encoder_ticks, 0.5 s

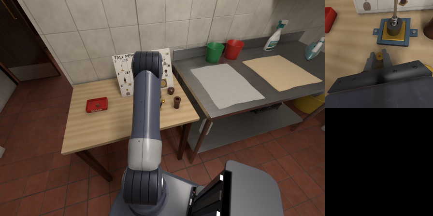R joints 71 59 96 111 30 34, 328 -467 16, 61 -35 -71, -50 -87 0, 22. Torso joints 522. Camera -32 79 745, 23 -62 -75, -93 -35 0
2859,2714,3146,3316,2389,2431,22,522

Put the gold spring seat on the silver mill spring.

2859,2655,3158,3237,2374,2522,0,522
